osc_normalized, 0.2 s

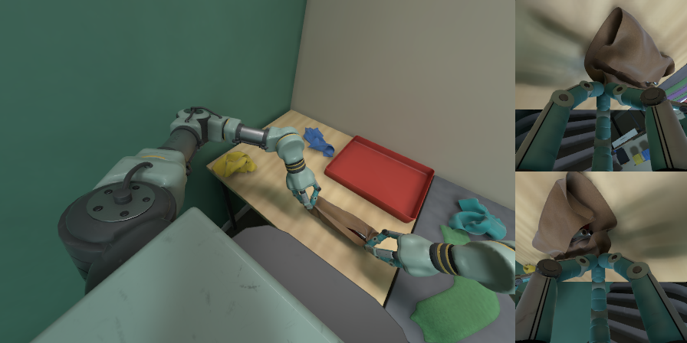R 408 -113 58, 2 52 -85, -95 -27 -19, 2, tips 0 -13 144, 7 0 147, -6 -1 147. L 421 100 59, -5 -53 -85, 90 -39 19, 2, tips 0 14 145, 8 0 147, -6 0 147. Base. Camera 85 49 591, 49 41 -77, 64 -77 0

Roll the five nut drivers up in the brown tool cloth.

[0.015, -0.002, 0.007, 0.027, 0.111, -0.183, 0.96, 0.000, 0.000, 0.000, 0.000, 0.000, 0.000, 0.000, 0.000, 0.000, 0.018, -0.003, 0.009, -0.017, 0.116, 0.184, 0.97, 0.000, 0.000, 0.000, 0.000, 0.000, 0.000, 0.000, 0.000, 0.000, 0.000, 0.000, 0.000]
